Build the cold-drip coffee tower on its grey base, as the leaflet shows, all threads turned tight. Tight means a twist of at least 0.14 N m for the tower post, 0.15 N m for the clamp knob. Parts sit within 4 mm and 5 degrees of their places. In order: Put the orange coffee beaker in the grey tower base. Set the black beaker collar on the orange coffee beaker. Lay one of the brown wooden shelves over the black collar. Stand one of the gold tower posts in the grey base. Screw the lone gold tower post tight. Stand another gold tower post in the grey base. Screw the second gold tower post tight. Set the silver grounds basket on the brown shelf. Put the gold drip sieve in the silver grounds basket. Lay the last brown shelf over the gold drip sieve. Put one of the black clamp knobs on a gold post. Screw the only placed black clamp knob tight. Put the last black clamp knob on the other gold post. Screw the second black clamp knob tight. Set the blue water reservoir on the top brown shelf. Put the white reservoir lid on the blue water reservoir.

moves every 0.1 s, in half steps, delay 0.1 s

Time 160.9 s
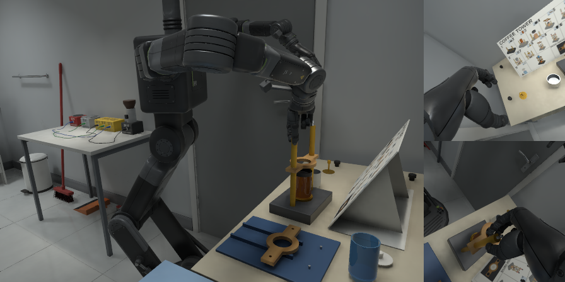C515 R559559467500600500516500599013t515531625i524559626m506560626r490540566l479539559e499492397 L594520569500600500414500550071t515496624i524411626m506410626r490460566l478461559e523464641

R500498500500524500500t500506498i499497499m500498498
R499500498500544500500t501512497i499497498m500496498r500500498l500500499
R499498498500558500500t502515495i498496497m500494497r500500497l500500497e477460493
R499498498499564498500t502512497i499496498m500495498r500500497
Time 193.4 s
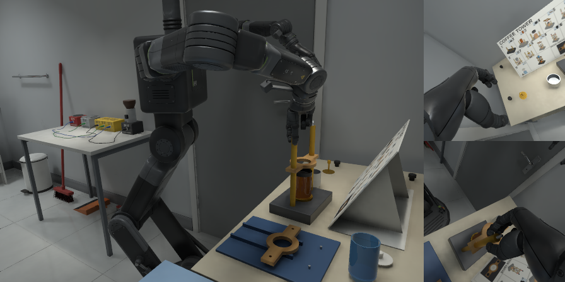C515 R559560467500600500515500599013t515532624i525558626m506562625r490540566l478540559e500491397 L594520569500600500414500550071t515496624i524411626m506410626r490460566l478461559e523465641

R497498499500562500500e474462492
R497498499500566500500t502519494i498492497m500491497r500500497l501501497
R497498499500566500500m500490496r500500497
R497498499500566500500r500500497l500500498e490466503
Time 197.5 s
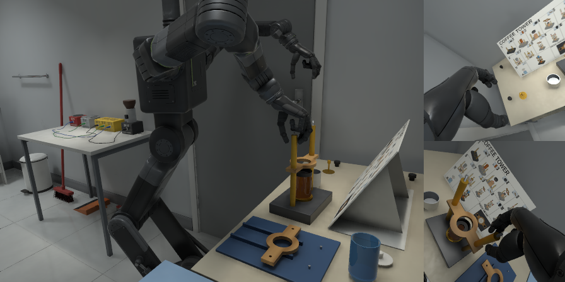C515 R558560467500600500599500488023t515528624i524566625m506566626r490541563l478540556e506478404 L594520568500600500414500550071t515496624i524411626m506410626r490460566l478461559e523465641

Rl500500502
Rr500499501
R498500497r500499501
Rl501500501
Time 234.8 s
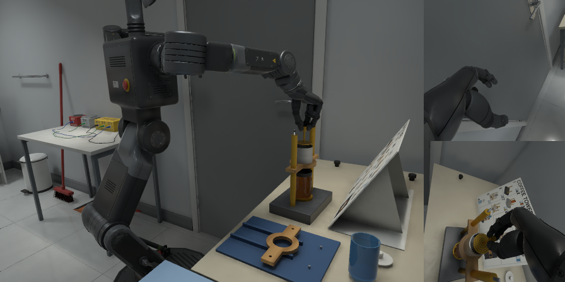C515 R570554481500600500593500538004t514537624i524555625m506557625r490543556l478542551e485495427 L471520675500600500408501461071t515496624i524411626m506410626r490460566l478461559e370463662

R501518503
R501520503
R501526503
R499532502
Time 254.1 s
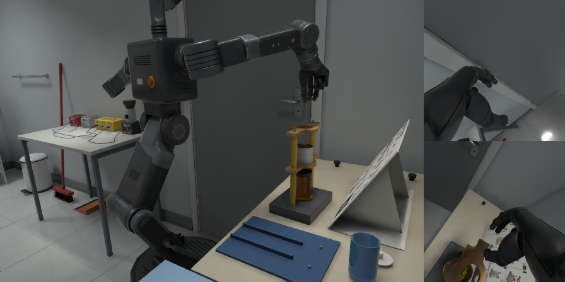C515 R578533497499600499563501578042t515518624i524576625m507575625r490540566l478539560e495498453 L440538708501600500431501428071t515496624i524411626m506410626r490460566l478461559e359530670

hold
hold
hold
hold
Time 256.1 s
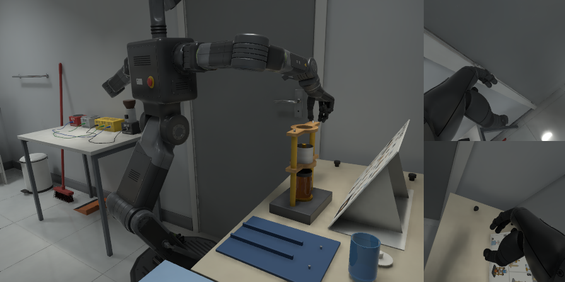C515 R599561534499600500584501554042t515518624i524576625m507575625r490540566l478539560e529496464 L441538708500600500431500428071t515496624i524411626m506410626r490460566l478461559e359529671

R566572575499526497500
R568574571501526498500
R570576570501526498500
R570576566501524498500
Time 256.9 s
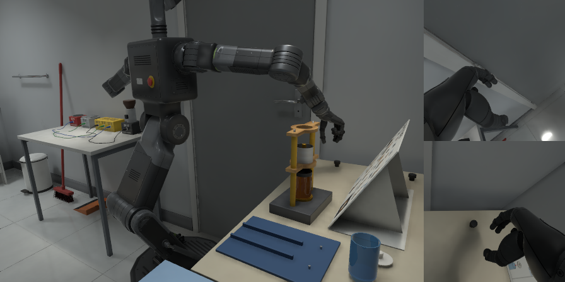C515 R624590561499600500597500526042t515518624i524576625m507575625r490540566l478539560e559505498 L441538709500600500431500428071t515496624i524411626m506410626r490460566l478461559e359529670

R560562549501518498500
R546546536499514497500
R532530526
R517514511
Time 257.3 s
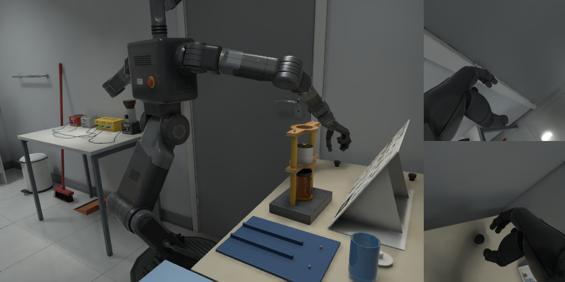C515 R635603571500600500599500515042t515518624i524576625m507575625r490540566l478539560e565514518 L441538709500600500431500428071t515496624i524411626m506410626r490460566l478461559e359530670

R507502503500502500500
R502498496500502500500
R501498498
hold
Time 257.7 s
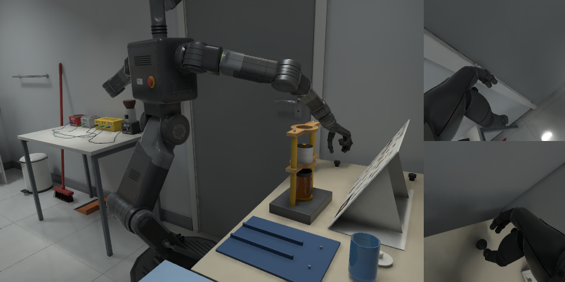C515 R637605573500600500599500513042t515518624i524576625m507575625r490540566l478539560e565516522 L441538709500600500431500428071t515496624i524411626m506410626r490460566l478461559e359530670

R498508499
R499522497
R497540497
R497552497
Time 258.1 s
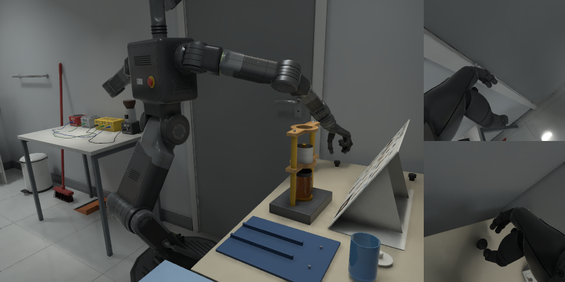C515 R637606573500600500599500513042t515518624i524576625m507575625r490540566l478539560e565517522 L441538709500600500431500428071t515496624i524411626m506410626r490460566l478461559e359530670

R497552497501500498500
R499546497
R500530500
hold
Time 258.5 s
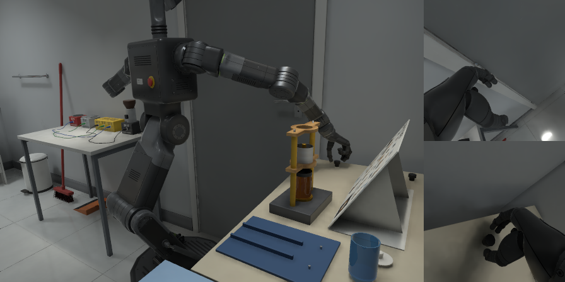C515 R637616572500600500599500513042t515518624i524576625m507575625r490540566l478539560e564523526 L441538709500600500431500428071t515496624i524411626m506410626r490460566l478461559e359530670

R500502500
hold
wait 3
R500498496
hold
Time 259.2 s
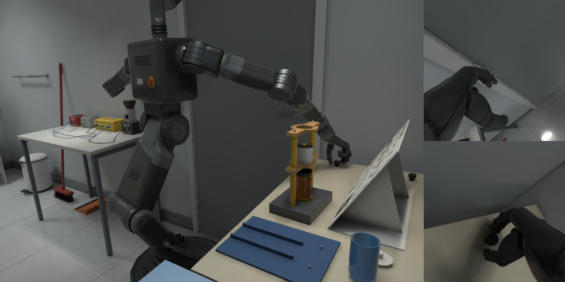C515 R637618572501600500599499513042t515518624i524576625m507575625r490540566l478539560e563525527 L441538709500600500431500428071t515496624i524411626m506410626r490460566l478461559e359530670

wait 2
Rt500503500i500497500m500497500
Rt500505500i500495500m500495500
Ri500495500m500495500
Rt500504500i500495500m500495500
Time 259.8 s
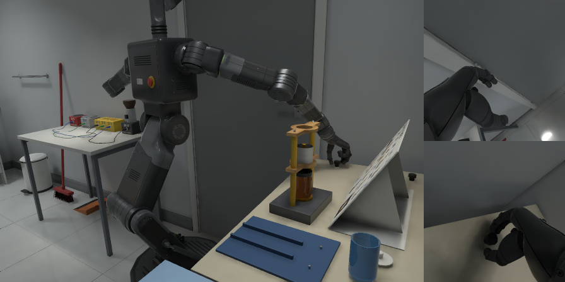C515 R637618572501600500599499513037t515521624i524573625m507573625r490540566l478539560e563525527 L441538709500600500431500428071t515496624i524411626m506410626r490460566l478461559e359530670

Rt500504500i500495500m500495500
Ri500495500m500495500
Rt500504500i500495500m500495500
Rt500504500i500494500m500495500
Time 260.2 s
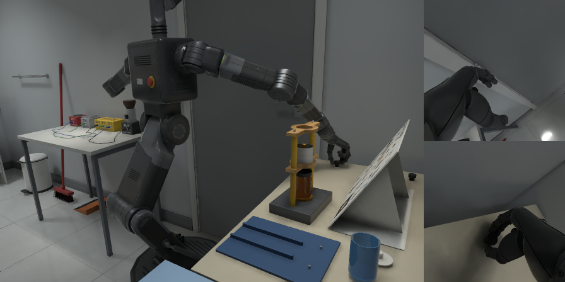C515 R637618572501600500599499513026t515526624i524566626m506566625r490540566l478539560e563525527 L441538709500600500431500428071t515496624i524411626m506410626r490460566l478461559e359530670

Rt500499500i500499500m500494500
Rt500503499i500498499m500498499l500500499
R498500499t501510498i499496499m500498498r500501498l500500498
Rt501513497i499495498m500498498r500500497l501500497
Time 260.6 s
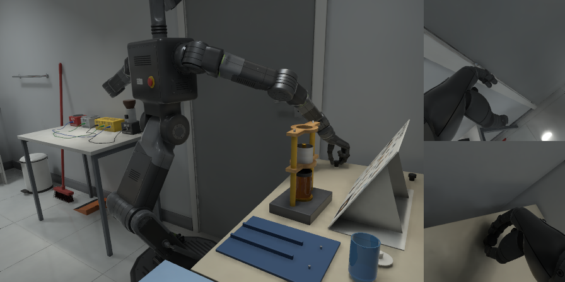C515 R637618572501600500599499513023t515525625i524564626m507562626r490540566l478539560e563525527 L441538709500600500431500428071t515496624i524411626m506410626r490460566l478461559e359530670

Rm499496498r500500497
Ri499494498m499495498r500500497l501501497
Rr500500497
Ri499493499r500500497l500500498
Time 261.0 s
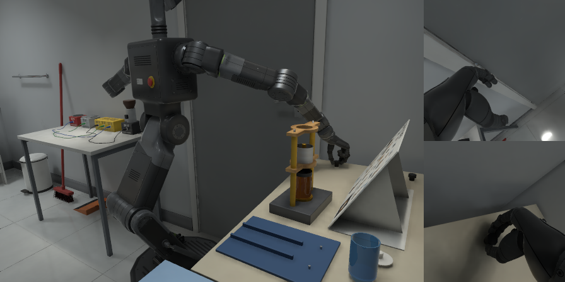C515 R636618572501600500599499513021t515528624i524564625m506563625r490540563l479539557e563525527 L441538709500600500431500428071t515496624i524411626m506410626r490460566l478461559e359530670

Rr500500497l500500498
Rt501511497i499493498l500500498
R500488500t501512497m500495498r500501497l500501498
R499472497l500501498
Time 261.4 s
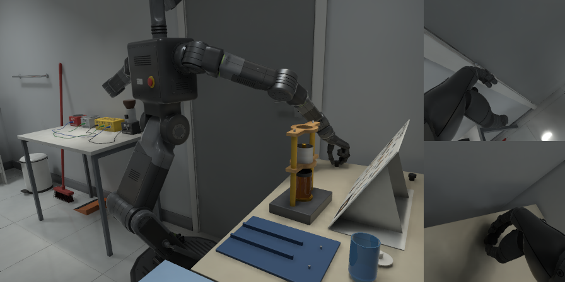C515 R636618572501600500599499513021t515528624i524564626m506563625r490540559l479540554e563525527 L441538709500600500431500428071t515496624i524411626m506410626r490460566l478461559e359530670

R495446491500498500500i499493498e508458464
R486424481500494500500t501513497r500501499l500501499
R474408463500490500500i499492498m500494498l500501499
R461406447500486500500t502514496r499501499
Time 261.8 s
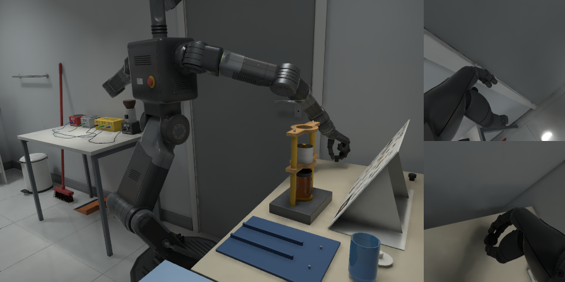C515 R636610571501600500599499514020t515528624i524563625m506563625r490541557l478541552e564518520 L441538709500600500431500428071t515496624i524411626m506410626r490460566l478461559e359529670

R451406434500486500500r499501499
R446412426500486500500
R443416422501484503500i499491497r500501499
R443420422501484503500
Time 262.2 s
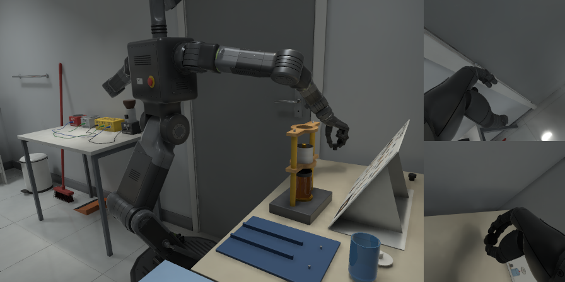C515 R628592559502600500597498522020t515528624i524564626m506563625r490542556l478542551e560507499 L441538709500600500431500428071t515496624i524411626m506410626r490460566l478461559e359529670

R442420422501484503500
R440422421500484500500
R440422419500482500500
R442422420502482501500
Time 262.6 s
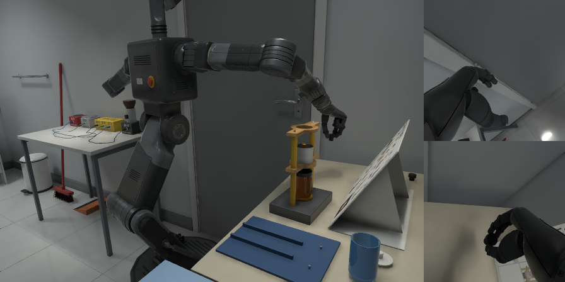C515 R617577544502600501595498532020t515528624i524563625m506562625r490543556l478542551e547499479 L441538709500600500431500428071t515496624i524411626m506410626r490460566l478461559e359529670

R442422420501482503500e402484423
R442422420501484503500e398492432
R442422422499484502500e396496442
R443424422500484500500e397496451
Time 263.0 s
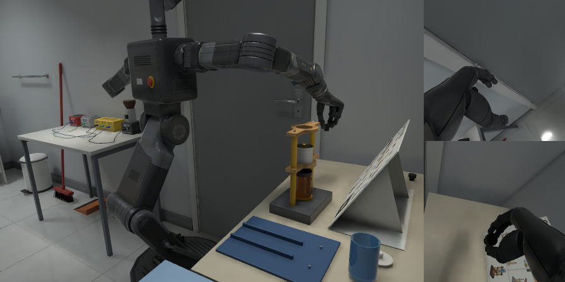C515 R606563529502600501590498543020t515528624i524563625m506562625r490543556l478542551e529496464 L441538708500600500431500428071t515496624i524411626m506410626r490460566l478461559e359530670

R443424422502484501500
R444422421501484503500
R442424420501484503500
R441428417499484502500e413510481
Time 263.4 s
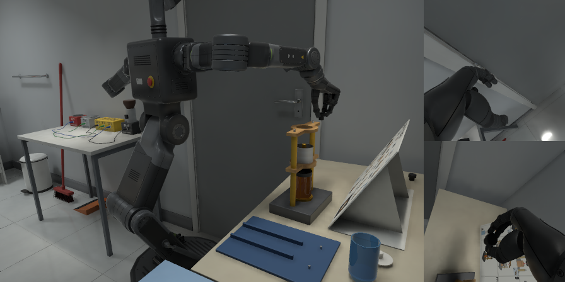C515 R595548513502600502586498551020t515528624i524563625m506562625r490543556l478542551e510495456 L440538708500600500431500428071t515496624i524411626m506410626r490460566l478461559e359529670

R443444418500486500500
R448470427502488501500
R462500445502492501500
R480522470
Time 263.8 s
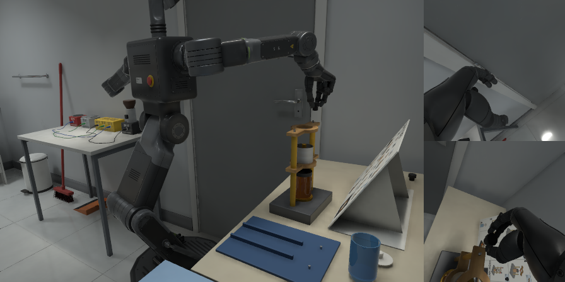C515 R584538498502600502581497559020t515528624i524563625m506562625r490543556l478542551e494497453 L440538708500600500431500428071t515496624i524411626m506410626r490460566l478461559e359529670

R497528492499498502500
hold
hold
hold
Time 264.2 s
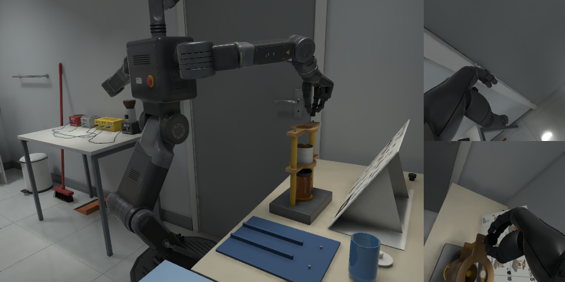C515 R581542494501600503580498560020t515528624i524563625m506562625r490543556l478542551e491498452 L440538708500600500431500428071t515496624i524411626m506410626r490460566l478461559e359529670

hold
hold
hold
R503500503
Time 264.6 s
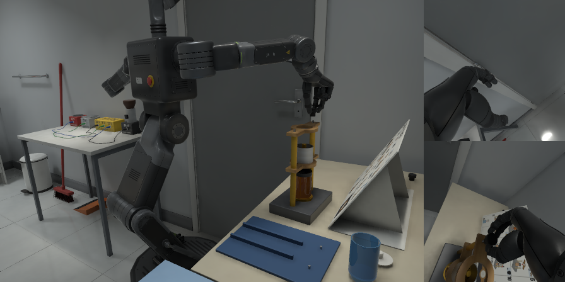C515 R581542494501600503580498560020t515528624i524563625m506562625r490543556l478542551e491498452 L440538708500600500431500428071t515496624i524411626m506410626r490460566l478461559e359529670

R504500506
hold
hold
hold
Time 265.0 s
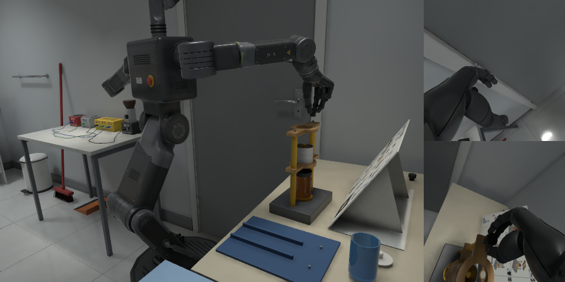C515 R582542495501600503580498560020t515528624i524563625m506562625r490543556l478542551e491498452 L441538708500600500431500428071t515496624i524411626m506410626r490460566l478461559e359529670

R503506503
R505514504
R505518504
R503516503
R501514503
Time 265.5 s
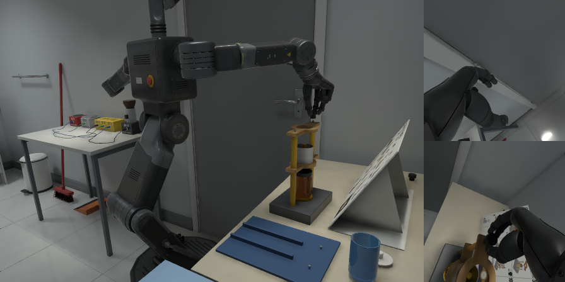C515 R582545495501600503580498560020t515528624i524563625m506562625r490543556l478542551e491498452 L440538708500600500431500428071t515496624i524411626m506410626r490460566l478461559e359529670

R499512502
hold
R501502503
Rt503514496i498490497
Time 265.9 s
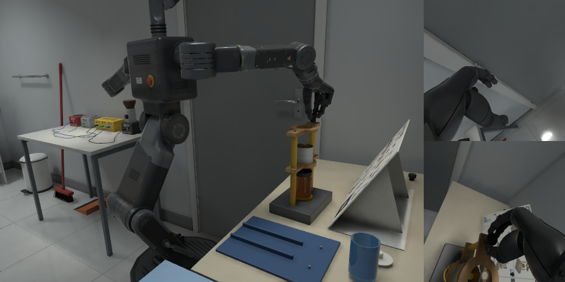C515 R582547495501600503580498560020t515528624i524563625m506562625r490543556l478542551e491499452 L441538708500600500431500428071t515496624i524411626m506410626r490460566l478461559e359529670

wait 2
R502500501500510500500
R500500500500524500500
R500500500499546502500e479480498
R499500502499564502500e481478499
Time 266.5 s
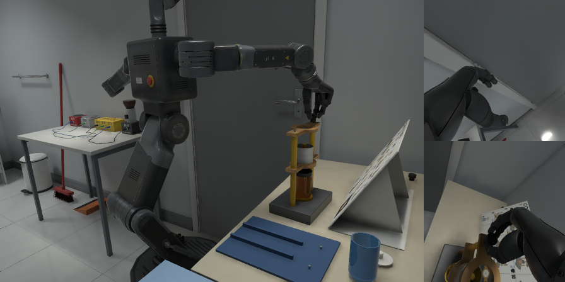C515 R582547495501600503585498553020t515528624i524563625m506562625r490543556l478542551e491498452 L440538708500600500431500428071t515496624i524411626m506410626r490460566l478461559e359529670

R499500502501580503500e489488500
R499500502501586503500e506496500
R499500502501592503500
R499500502501598503500e545504501
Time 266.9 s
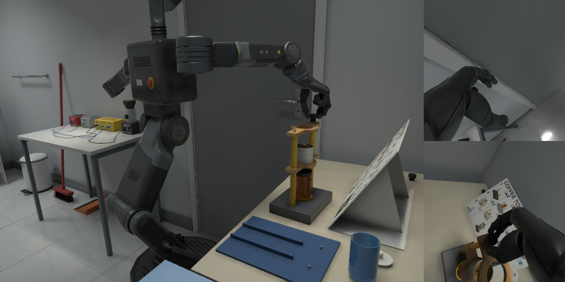C515 R582547495500600503600499504020t515528624i524563626m506563625r490543556l478542551e489495452 L440538708500600500431500428071t515496624i524411626m506410626r490460566l478461559e359530671

R499500502499602502500
R498500504499606502500
R498500504498604504500
R498500504500604504500e604506526
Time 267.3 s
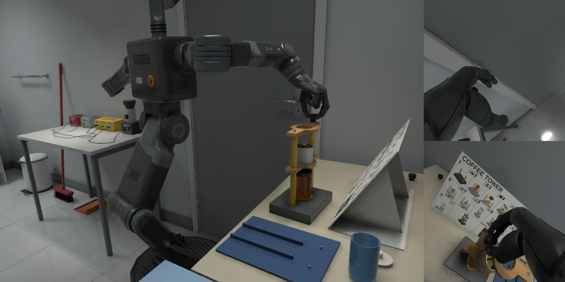C515 R581547495502600503581500441020t515528624i524563626m506562625r490543556l478542551e501495453 L441538708500600500431500428071t515496624i524411626m506410626r490460566l478461559e359529670

R500500504500604504500
R500498504500602504500e597498538
R500498504500578504500
hold
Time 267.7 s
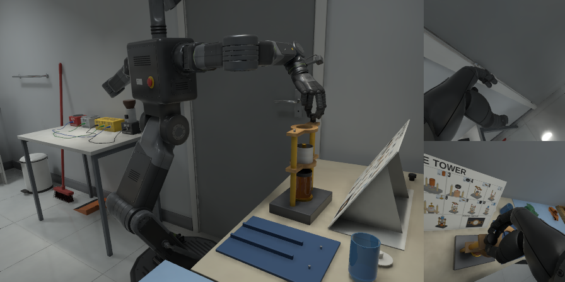C515 R581547495502600503527502404020t515528624i524563625m506562625r490543556l478542551e520496459 L441538708500600500431500428071t515496624i524411626m506410626r490460566l478461559e359529671

hold
R498498504499502502500
hold
Ri497490497m500495499
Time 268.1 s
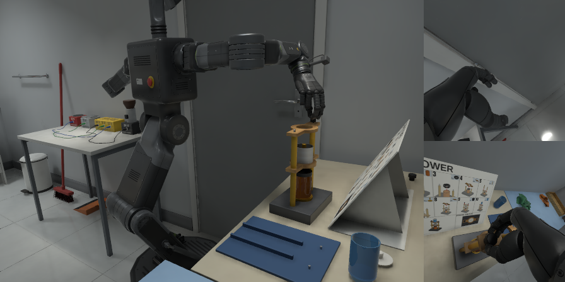C515 R581547495501600502517502402020t516528624i524563625m506562625r490543556l478542551e524495461 L440538708500600500431501428071t515496624i524411626m506410626r490460566l478461559e359530670

Rt501509498i498493498m500497499
R500498504502496501500t500502500i500498500m500499500e494490498
R502498505500490500500t500499500i501500500m500501500e494484498
R502498505497478501500t500499500i501501500m500501500e489478495
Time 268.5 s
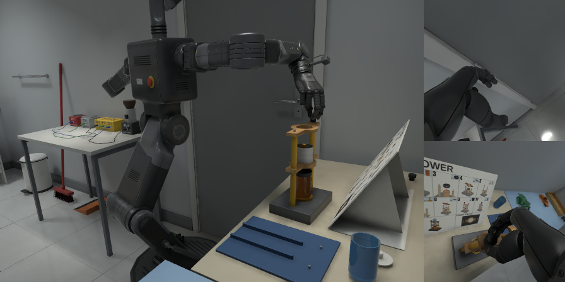C515 R581547495501600502518502402022t516527624i524564626m506563625r490543556l478542551e524494461 L441538708500600500431500428071t515496624i524411626m506410626r490460566l478461559e359529671

R504498506495460502500t500498500i500502500m500502500
R505498504496426500500t500497500i500502500m500502500
R503498503498398499500t500495500i499507499m500507499r500499502l500499501e406480465
R500498500500384500500t500497500i499505499m500507499r500498506l501497503
